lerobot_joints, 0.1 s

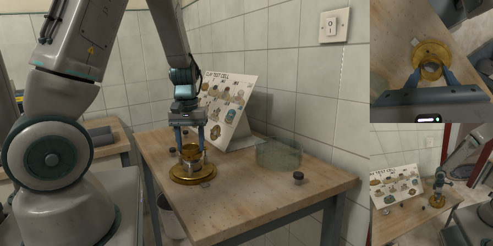R joints -21 24 30 127 -21 35 -1, 329 281 90, 0 -1 -100, -92 40 0, 58. Torso joints 548. Base. Camera 225 -374 372, 13 95 -30, 98 -17 -9
{"j1.pos": -20.8, "j2.pos": 23.7, "j3.pos": 29.6, "j4.pos": 126.7, "j5.pos": -20.5, "j6.pos": 34.6, "j7.pos": -1.0, "grip.pos": 53, "t1.pos": 547.9, "forward.pos": 0.0, "left.pos": 0.0, "turn_left.pos": 0.0}

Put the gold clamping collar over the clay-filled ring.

{"j1.pos": -21.0, "j2.pos": 23.8, "j3.pos": 29.4, "j4.pos": 126.7, "j5.pos": -20.7, "j6.pos": 34.4, "j7.pos": -0.8, "grip.pos": 44, "t1.pos": 548.0, "forward.pos": 0.1, "left.pos": 0.0, "turn_left.pos": 0.0}
